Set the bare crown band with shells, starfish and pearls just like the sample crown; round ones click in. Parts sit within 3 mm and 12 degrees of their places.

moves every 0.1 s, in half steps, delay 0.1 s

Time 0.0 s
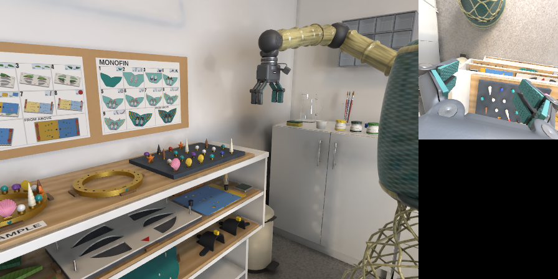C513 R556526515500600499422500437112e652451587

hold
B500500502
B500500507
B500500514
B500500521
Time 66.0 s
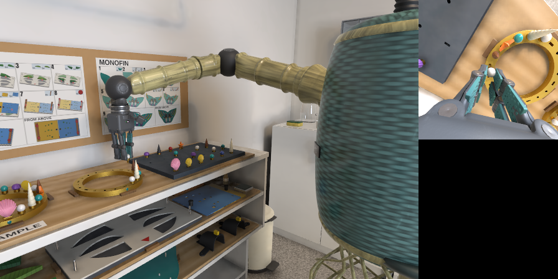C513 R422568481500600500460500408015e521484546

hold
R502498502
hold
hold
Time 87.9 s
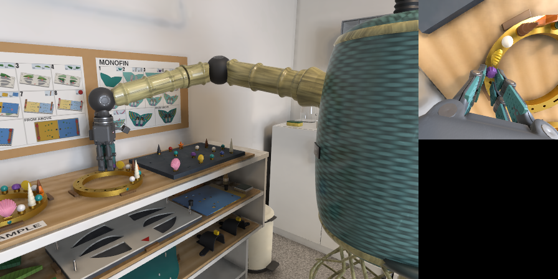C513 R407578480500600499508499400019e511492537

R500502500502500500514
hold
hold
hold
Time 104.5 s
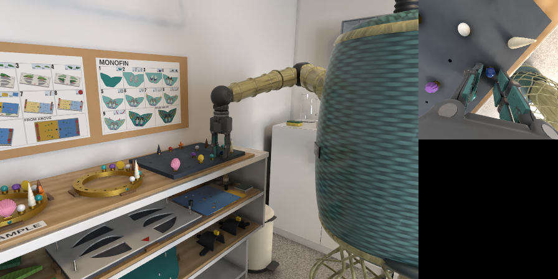C513 R511577521500600500592500461025e613496582

hold
hold
hold
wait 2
R500478498
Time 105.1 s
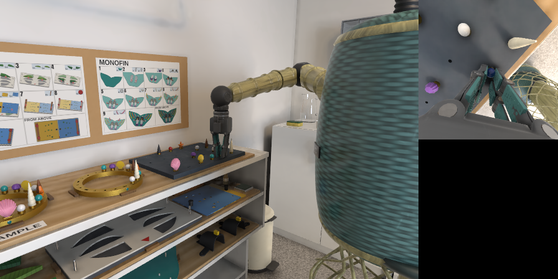C513 R511577521500600500592500461015e613496582

R496456496
R471446486500502500500
R442448473500506498500
R419460463500508498500
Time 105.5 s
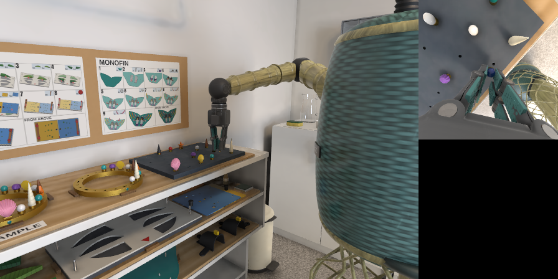C513 R505566518500600500591500459015e605483579

R411474457500508500500
R409482457500506502500
R407486460498506502500
R405490460498508502500e401458458
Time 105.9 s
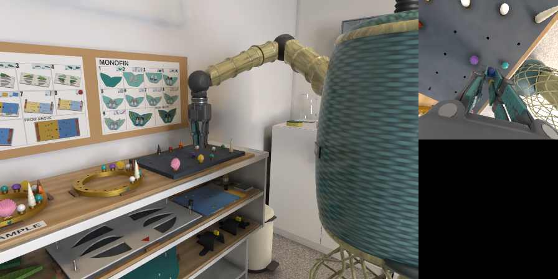C513 R485562509501600500589499454015e580463569

R403490456500508502500
R405492456500506502500
R405494458500508502500
R405496458500508502500
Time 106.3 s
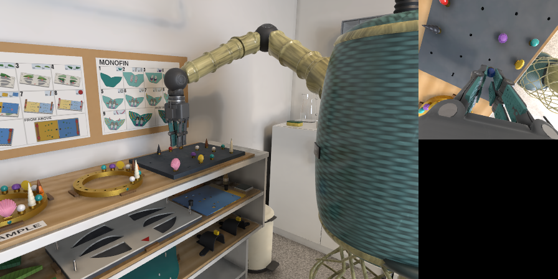C513 R466561501501600500587499450015e563457561

R407496460500508502500
R405496460500508502500
R405498460500508502500e420506451
R405500460500508502500
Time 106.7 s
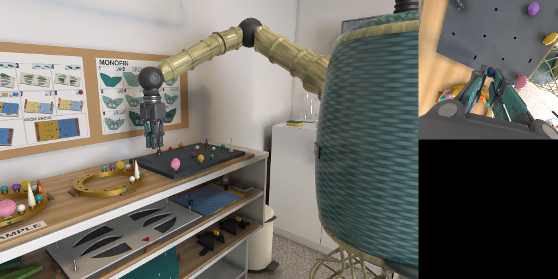C513 R443560490501600500583499444015e539455546

R405502460500508502500
R405502458500506502500
R405502458500506504500
R405504460500508504500
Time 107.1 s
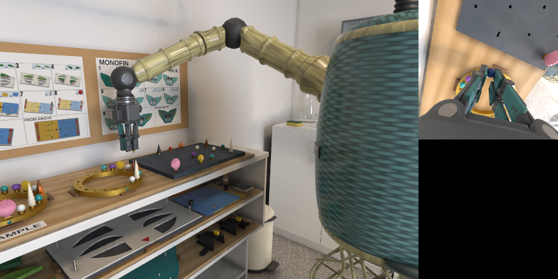C513 R422560481501600500580499440015e522458533

R405506460500508502500
R411510463502508502500
R421514465502506502500
R436518475500504502500
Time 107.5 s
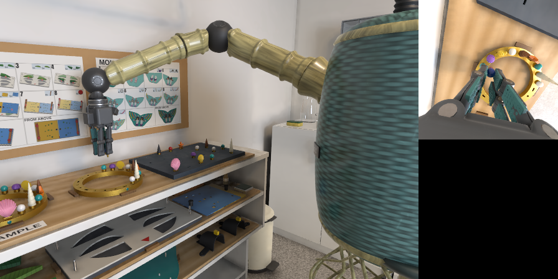C513 R405562473501600500577499436015e510462522

R453524482500504502500
R477524492
R492518499
R500512502
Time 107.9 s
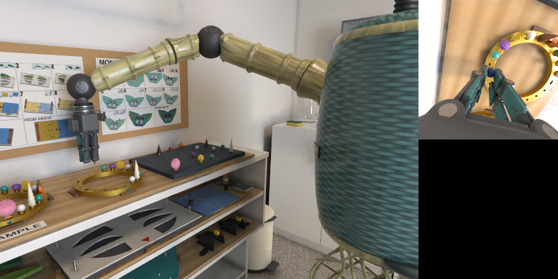C513 R396567470500600500576500435015e502469513

R500506500
R500502500
R502500500
hold
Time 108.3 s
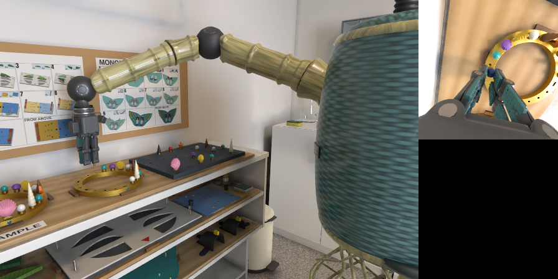C513 R396568470500600500576500435015e501469513

hold
R500514500
R502528502
R502532502
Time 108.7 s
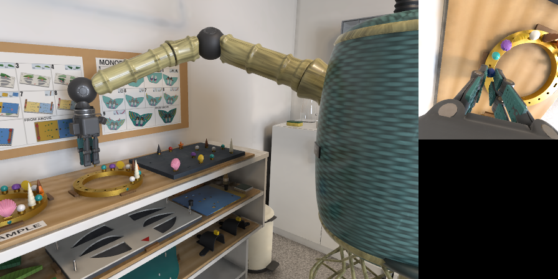C513 R397570470500600500576500435015e501469514

R500526500
R500518498
R500510500
R500506500
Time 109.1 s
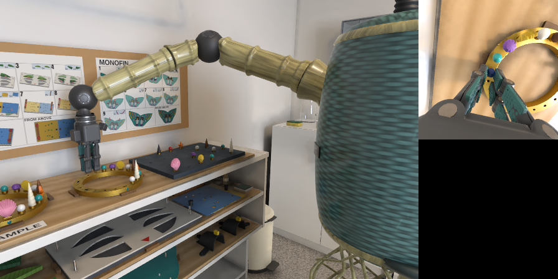C513 R397575470500600500576500435015e500472514

R502506500
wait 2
R502502500
R502498500
R500496500
R500496498
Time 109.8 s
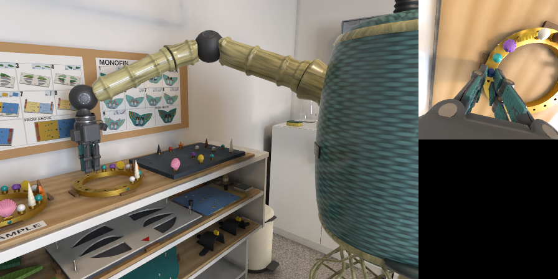C513 R397575470500600500576500435015e500472514

R500498498
R500502498
R500504500
R500506500
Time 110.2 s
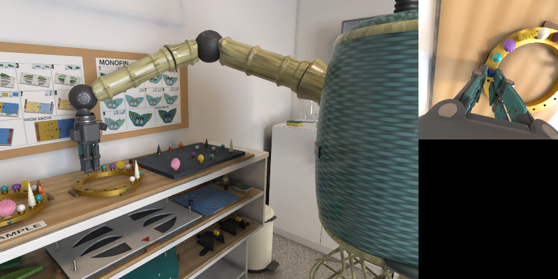C513 R397575470500600500576500435015e500472514

R500506500
R500506500
hold
hold
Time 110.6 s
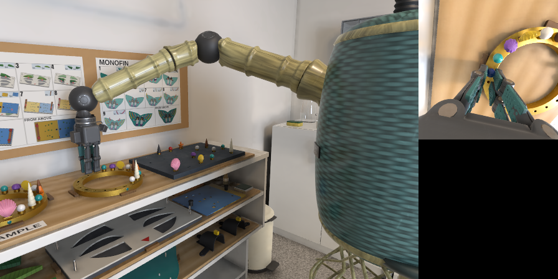C513 R397576470500600500576500435015e500473514

hold
R500506498
R500514498
R500516500
R500518500
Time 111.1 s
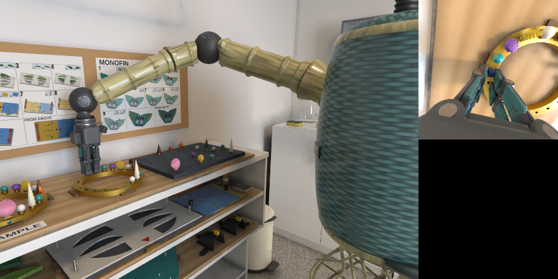C513 R397577470500600500576500435015e500473513

hold
R500516500
R500508500
R500500500
R500496500
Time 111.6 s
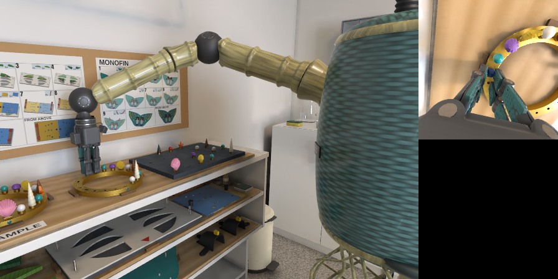C513 R397577470500600500576500435015e500473513

R500492500
hold
hold
hold
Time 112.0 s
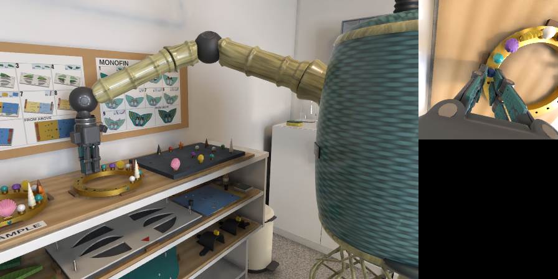C513 R397577470500600500576500435015e500473514

R502504500
R502508500
hold
hold
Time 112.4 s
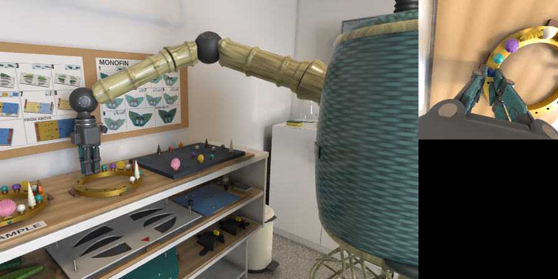C513 R397577470500600500576500435015e500473514

hold
R500502498500500500518
hold
hold
R500500500
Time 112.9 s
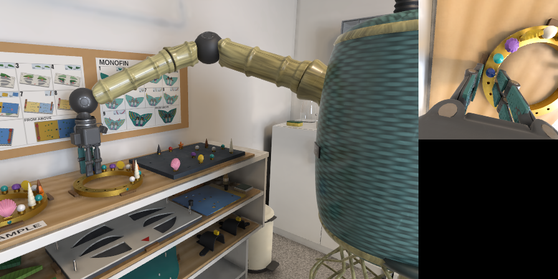C513 R397578470500600500576500435033e500473513

hold
hold
R504476500
R512454503500498500500
R541444513500490500500
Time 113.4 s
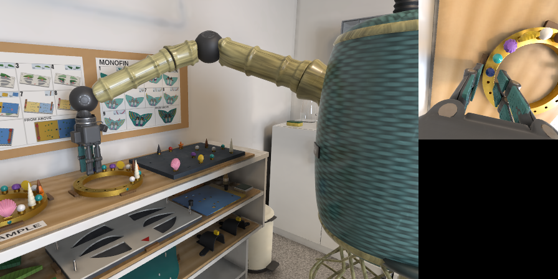C513 R397575470500600500576500435033e500472514

R574450526500482500500
R593462536500478500500
R599474536500476498500e574472576
R600484534500476498500e574480574
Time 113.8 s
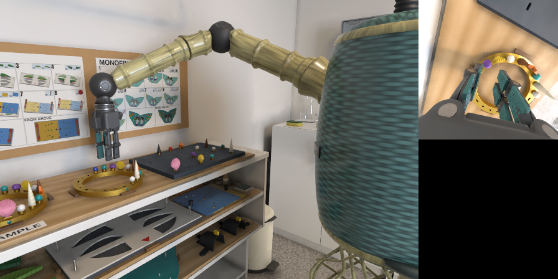C513 R416564477499600500585501448033e516461529

R602488534498476498500
R605490539498476498500
R605492539500476498500
R605494539500474498500
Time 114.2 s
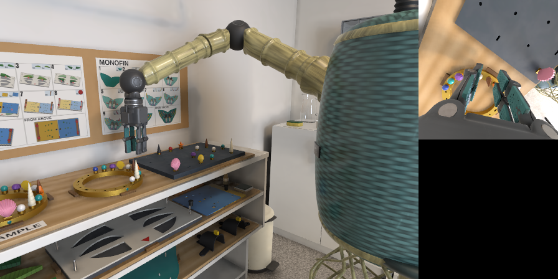C513 R439562486499600500593501464033e534457544

R605496537500474498500
R605498537500476498500
R603500536500476496500e589518559
R603502536500474496500
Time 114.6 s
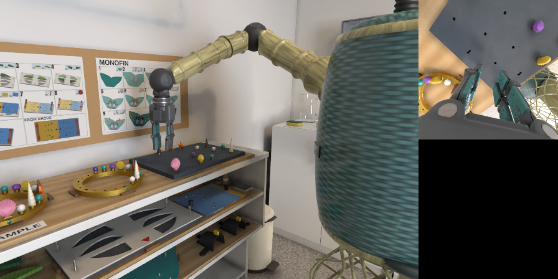C513 R462561494499600500598501482033e555459558

R603504536500474498500
R603504536500476498500
R603504536500476498500
R599508536500476498500
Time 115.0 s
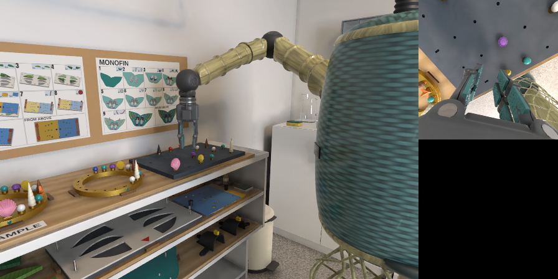C513 R482562501499600500600501499033e572464567

R594514534502478498500
R574520526502482498500e577562534
R555526518500486498500
R529526510500492498500
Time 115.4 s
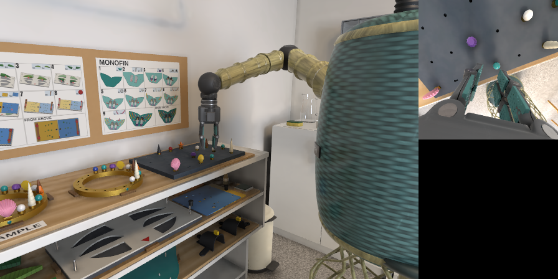C513 R500565508499600500599501514033e593477577

R510522503
R500514498
R500506498
hold
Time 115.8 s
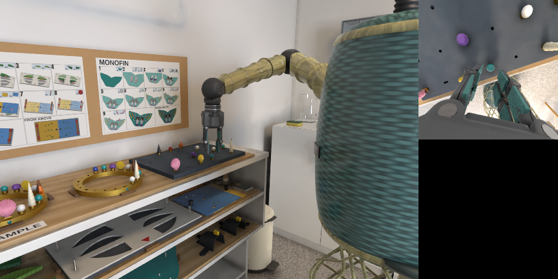C513 R502569509500600500599500516033e597482578

R500500500
hold
hold
R498512498
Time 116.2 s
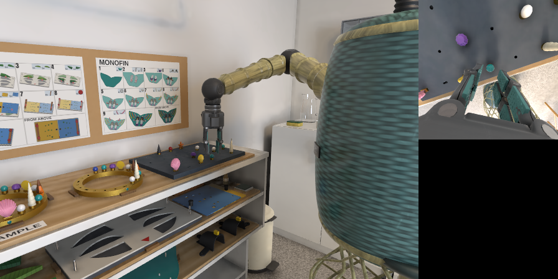C513 R502570509500600500599500516033e597482578

R500526498
R502528498
R502524500
R500516500
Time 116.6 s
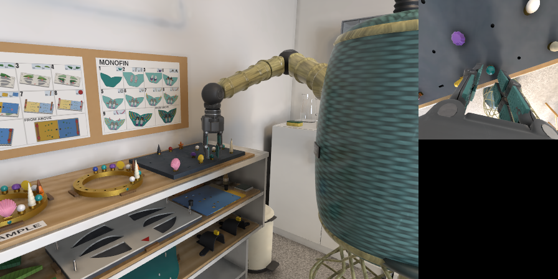C513 R502575509500600500599500516033e595482578

R500508498
R500502498
hold
hold
R500500500500500500467
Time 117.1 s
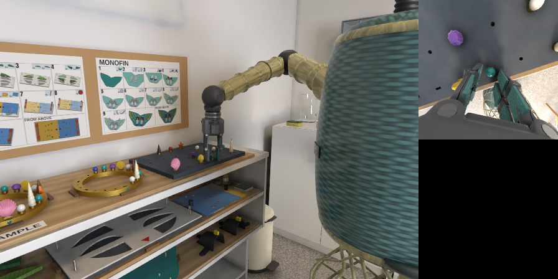C513 R502577509500600500599500516033e594482578

hold
hold
hold
hold
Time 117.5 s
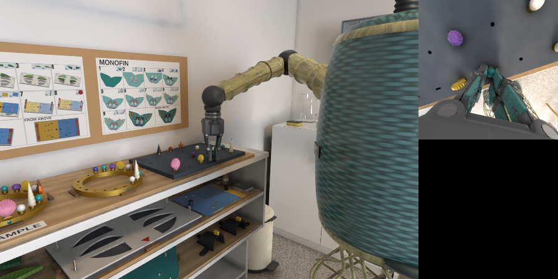C513 R502577509500600500599500516015e594483578

hold
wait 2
R500478498
R494454496
R469444485500504498500
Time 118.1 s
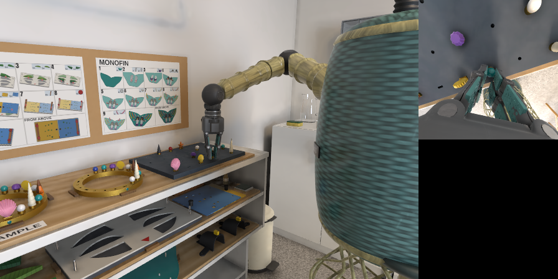C513 R502573509500600500599501516015e595482578

R438448473500510498500
R417462463500512498500
R409474461500514500500e401442456
R407482460500514502500e401454454
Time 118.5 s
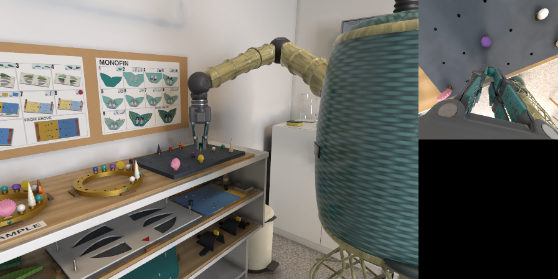C513 R488563503501600500600499509015e582469572

R403488460500514502500e404462452
R401490460500516502500e404470448
R401492456500516502500
R403492458500514502500
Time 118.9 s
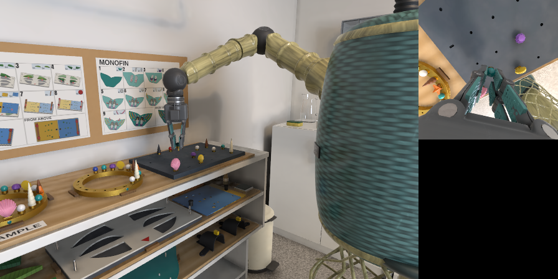C513 R464561492501600500600499496015e555459558

R403494460500514502500
R403496460500514502500
R403498462500516502500
R403498462500516502500
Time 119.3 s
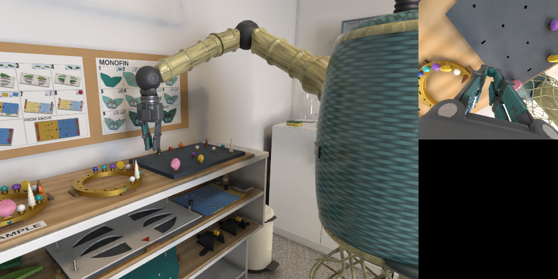C513 R445560484501600500599499487015e540457548

R403500460500516504500e426512444
R403502460500514504500
R403504462500514502500
R401504462500516502500
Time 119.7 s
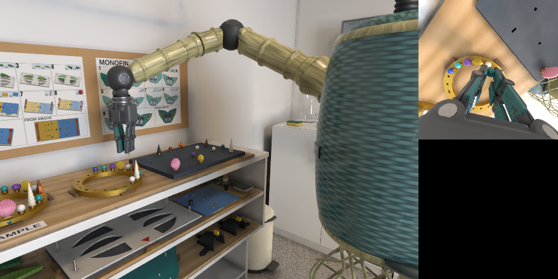C513 R423560475501600500597499476015e523459534

R403506462502516502500
R409508464502514502500
R414512467500512502500
R432520474500510502500
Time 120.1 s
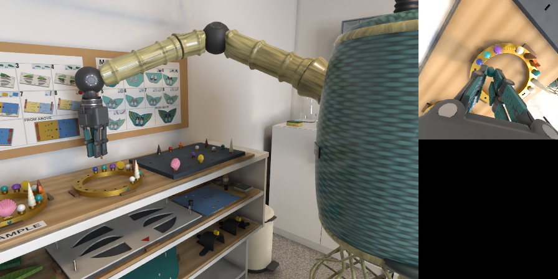C513 R400562465501600499593499464015e504466515

R451526484502508502500
R475524492
R494518500
R502512504
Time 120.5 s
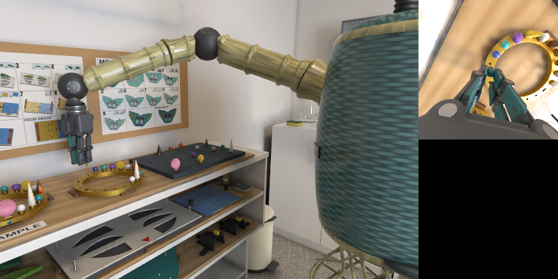C513 R394567463501600500592500461015e498471509

R500508502
R500504500
R500500500
hold
